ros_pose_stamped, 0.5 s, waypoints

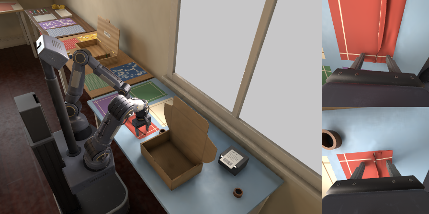R 376 -146 15, 3 0 -100, -100 -3 -3, 64. L 369 38 14, 3 0 -100, -100 -3 -3, 64. Base. Camera -163 -1043 1070, 47 62 -63, 81 -58 3
right_pose: {position: {x: 0.3760, y: -0.1456, z: 0.0145}, orientation: {x: -0.719, y: 0.695, z: -0.011, w: 0.012}}
right_gripper: {position: 0.0636}
left_pose: {position: {x: 0.3692, y: 0.0379, z: 0.0143}, orientation: {x: -0.718, y: 0.696, z: -0.010, w: 0.010}}
left_gripper: {position: 0.0639}
base: {forward: 0.0000, left: 0.0000, turn_left: 0.000}

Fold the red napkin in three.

right_pose: {position: {x: 0.3754, y: -0.1413, z: 0.0409}, orientation: {x: -0.719, y: 0.695, z: -0.002, w: 0.003}}
right_gripper: {position: 0.0638}
left_pose: {position: {x: 0.3684, y: 0.0419, z: 0.0418}, orientation: {x: -0.718, y: 0.696, z: -0.001, w: 0.005}}
left_gripper: {position: 0.0641}
